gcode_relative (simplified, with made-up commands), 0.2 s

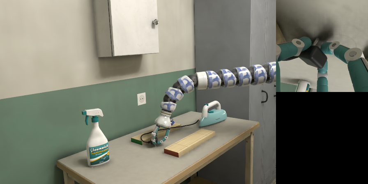R 797 347 25, 15 33 -93, -89 45 2, 24, tips 0 -28 145, 6 3 146, -22 14 145. Camera -59 1285 517, 71 -68 -16, -70 -72 -6

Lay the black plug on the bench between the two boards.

G91 G1 X0.0 Y0.0 Z0.0 A0.0 B0.0 C0.0 S9.7
M100 (thumb) 0.0 -8.8 2.9
M100 (index) 7.3 2.9 3.8
M100 (middle) -8.1 11.0 5.0
